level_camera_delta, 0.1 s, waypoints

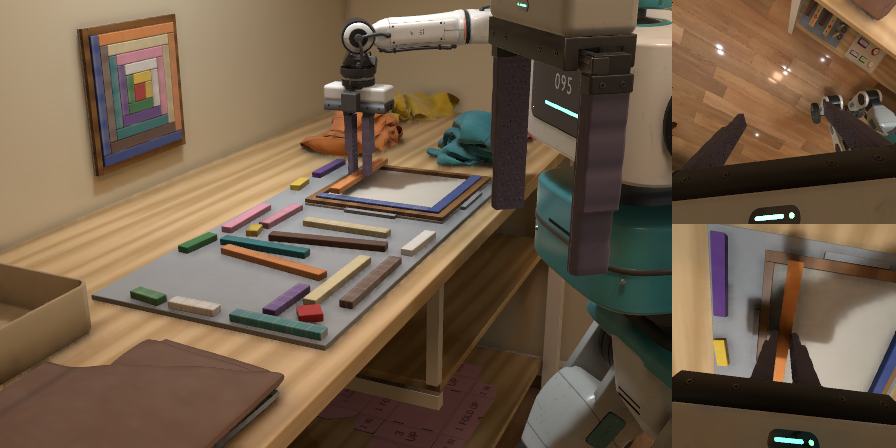R 38 461 1643, 1 100 1, 89 0 -46, 20. L 145 206 585, 0 100 0, -19 0 98, 128. Base. Camera 507, -1 33 94, 100 2 0

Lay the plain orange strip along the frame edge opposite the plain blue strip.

R501503498498499501491 L501500500 B500500500
